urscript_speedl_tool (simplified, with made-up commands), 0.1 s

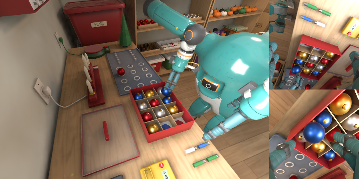R 159 405 466, -22 98 0, -37 -8 -92, 68, tips 0 -43 146, 12 42 147, -12 42 146. L 237 313 194, -16 97 21, -80 -1 -60, 126, tips 0 75 145, 12 -74 147, -12 -74 147. Base. Camera 534, -2 69 72, 100 4 0

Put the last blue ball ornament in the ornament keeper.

right: speedl(in_tool([-0.005, 0.001, -0.003, -0.05, 0.15, -0.72]), a=5)
right: rq_move(118)
right: set_thumb([0.000, 0.000, 0.000])
right: set_index([0.000, 0.000, 0.000])
right: set_middle([0.000, 0.000, 0.000])
left: speedl(in_tool([0.000, 0.000, 0.000, 0.00, 0.00, 0.00]), a=5)
left: rq_move(0)
left: set_thumb([0.000, 0.000, 0.000])
left: set_index([0.000, 0.000, 0.000])
left: set_middle([0.000, 0.000, 0.000])
set_base([0.000, 0.000, 0.00])
